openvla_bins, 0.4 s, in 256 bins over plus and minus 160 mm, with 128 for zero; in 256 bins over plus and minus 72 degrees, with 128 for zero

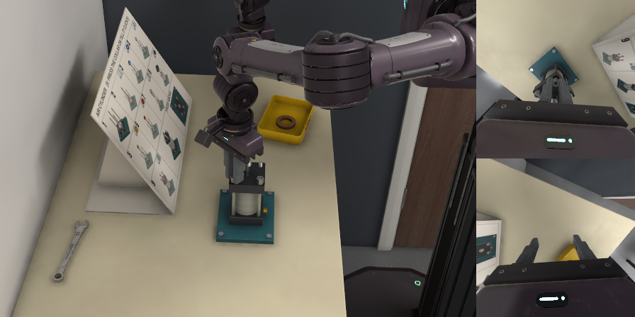R 29 -224 1898, -2 76 65, 92 -24 30, 70. L -7 31 1501, -1 76 65, -69 -48 54, 12. Base. Camera 1995, 2 -76 -65

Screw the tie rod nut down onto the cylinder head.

128 128 128 128 128 128 163 128 128 128 126 195 186 0 128 128 128
